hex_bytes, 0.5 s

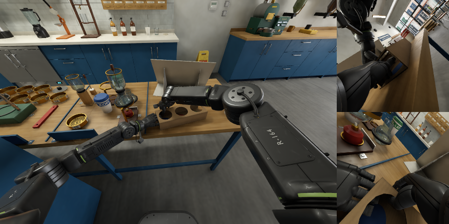R -31 495 504, 3 100 -8, -36 8 93, 0, tips 16 37 102, 19 48 105, 3 49 105, -10 48 101, -23 45 91. L -70 540 445, 37 84 40, -66 54 -52, 0, tips 54 -80 67, 19 -68 89, 5 -70 94, -11 -66 89, -26 -58 77. Base. Head 0 44. Camera 1329, 0 70 72, 100 0 0

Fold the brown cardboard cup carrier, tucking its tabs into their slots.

8067FE7FD800800800FFF80080080080080080080C7BB7CF80080080080080080073A9726BC8097FD7FDFFF8008008008008008007FD7D67F1800800800800800800800800800800800
